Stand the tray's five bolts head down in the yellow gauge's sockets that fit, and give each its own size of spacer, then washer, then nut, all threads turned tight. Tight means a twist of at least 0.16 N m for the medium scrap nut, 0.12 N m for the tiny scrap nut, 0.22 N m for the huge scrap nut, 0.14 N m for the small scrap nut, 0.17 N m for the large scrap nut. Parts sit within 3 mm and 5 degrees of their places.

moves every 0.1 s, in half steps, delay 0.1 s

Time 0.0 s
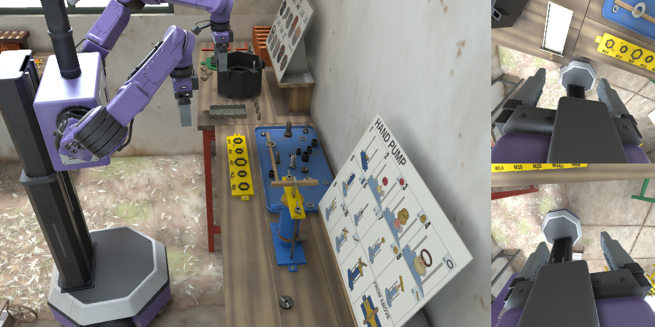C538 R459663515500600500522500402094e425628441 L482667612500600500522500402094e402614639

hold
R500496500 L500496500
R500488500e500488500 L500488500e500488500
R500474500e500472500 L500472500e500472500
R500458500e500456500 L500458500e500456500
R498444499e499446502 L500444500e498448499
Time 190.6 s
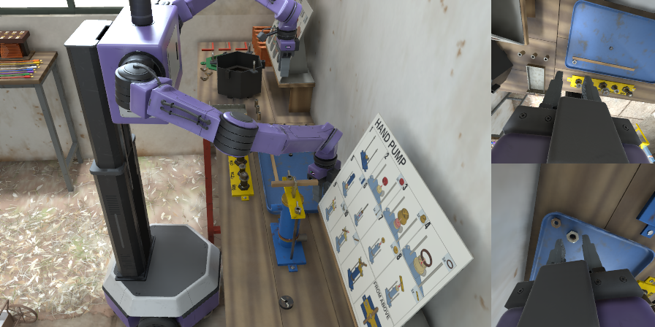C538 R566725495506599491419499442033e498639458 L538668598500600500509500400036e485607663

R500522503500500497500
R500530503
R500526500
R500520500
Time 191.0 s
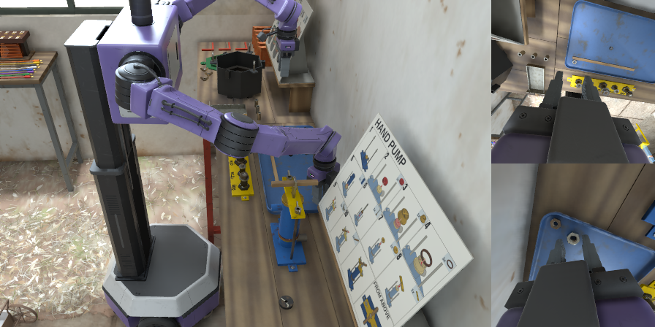C538 R566729496507599491419500442033e498640459 L538668598500600500509500400036e485607663

hold
hold
R500502500500500500467
hold
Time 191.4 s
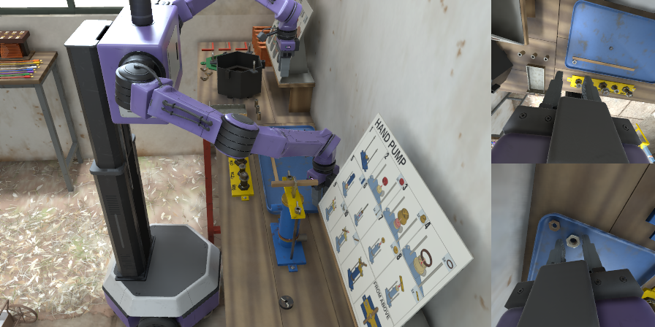C538 R566731496507599491419500442033e498641459 L538668598500600500509500400036e485607663

hold
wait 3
R491486511500490500500
R478474526500476500500
R455464556500448500500e491484477
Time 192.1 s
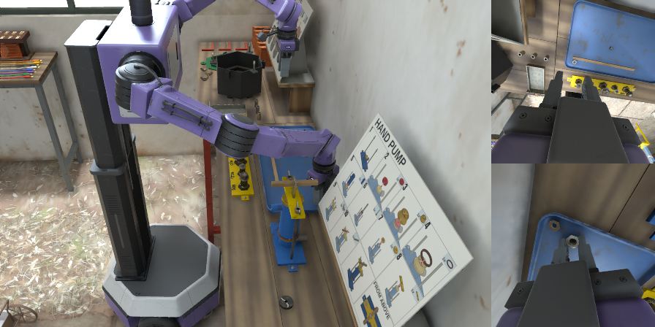C538 R566730496507599491419500441021e498641459 L538668598500600500509500400036e485607663

R429462584500422500500e491486477
R410462610499398502500e493488484
R398464623499384502500e500492497
R392468631499378502500e507494511
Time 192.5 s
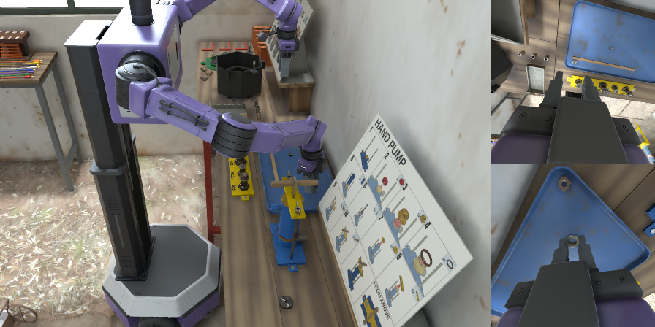C538 R558725506510599494441501419021e496638455 L538668598500600500509500400036e485606663

R389470634500376500500e510498519
R388474636500374500500e515502531
R388474636500374500500e521504547
R385476636499374502500e525506560
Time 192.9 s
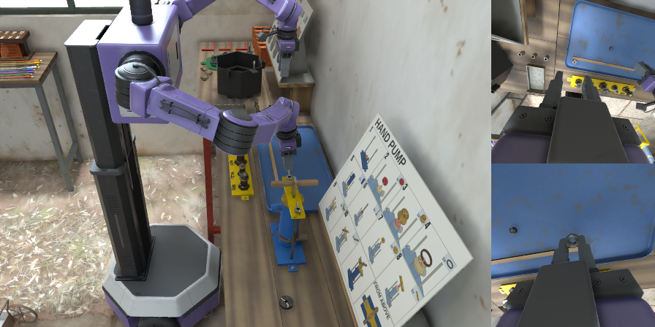C538 R538719530512599502515500401021e498638458 L538668598500600500509500400036e485606663

R385478636499376502500e526510572
R383480634499376502500e525512582
R385482633502376501500e522516592
R390486627502380501500e517520598
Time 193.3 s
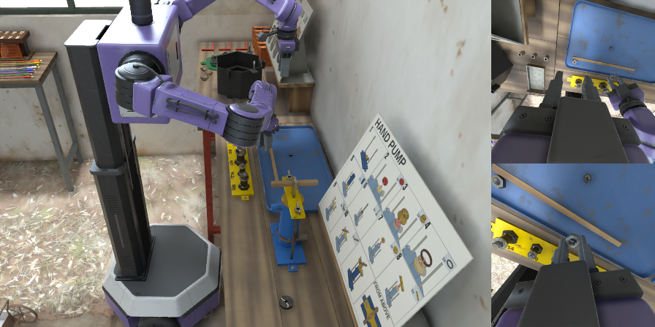C538 R520715553507599508577499436021e502639469 L538668598500600500508500400036e485606662

R396492616502386501500e510524600
R415498594500408500500e503526586
R438504570500432500500e500518568
R465506541501462498500e498514540
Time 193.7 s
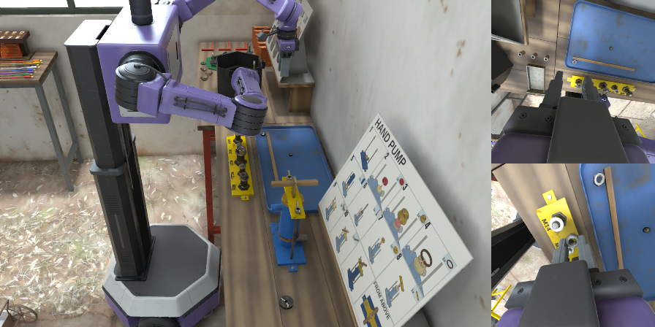C538 R503714573500599510600500497021e505642485 L538668598500600500509500400036e485606662

hold
hold
hold
hold
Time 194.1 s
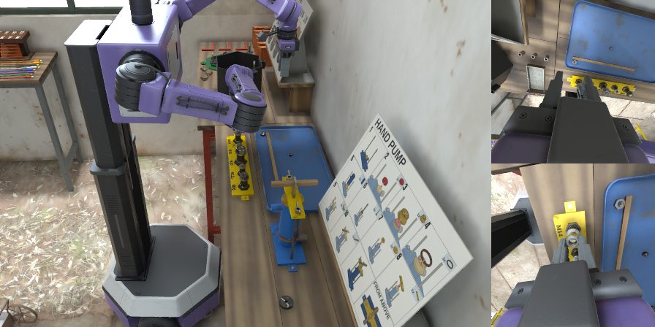C538 R498715578499599511599500514021e504644490 L538668598500600500508500400036e485606663

hold
R500506500500500503500
R501512498
R501518498
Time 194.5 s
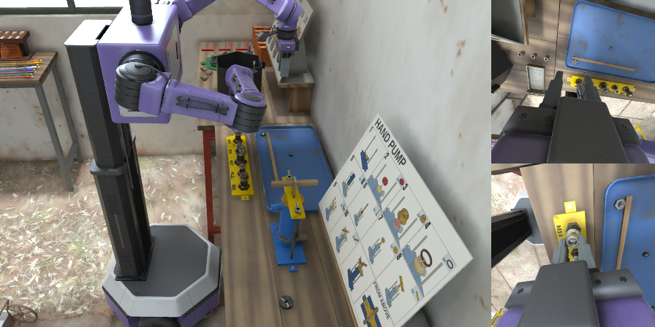C538 R498715578499599511599500514021e504644490 L538668598500600500509500400036e485606663

R501518498
R500512500
R499506502500506500500
R496502502500546500500e502496501
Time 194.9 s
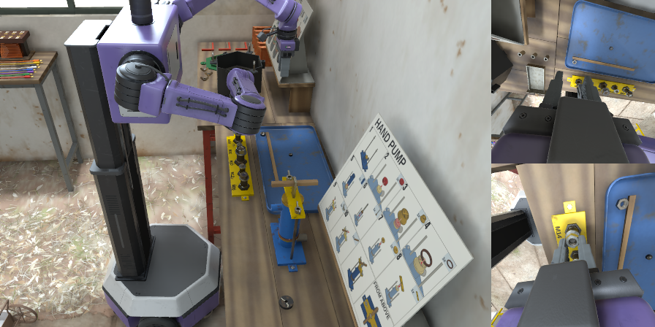C538 R499718578498599511599501514021e504646490 L538668598500600500509500400036e485606663

R494502500500590500500e503490505
R493502502500626500500e504484514
R492502504500640500500e505478522
R493502505500646500500e504476532
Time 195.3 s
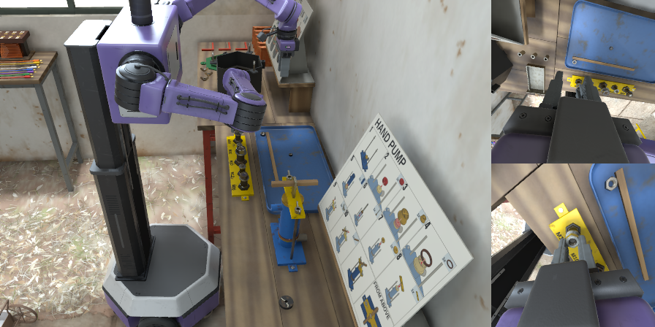C538 R498718578504599510594500465021e504644491 L538668598500600500509500400036e485606663

R493502505500646500500e503476537
R495502506500646500500e501476543
R496502507500646500500e499474544
R499502507500646500500e497478547
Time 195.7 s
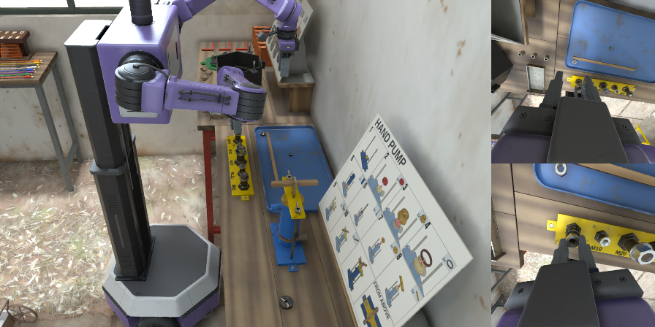C538 R497718579510599504536500407021e505640497 L538668598500600500509500400036e485606663

R499502507500638500500
R500502506500598500500
R500502503502554501500
hold
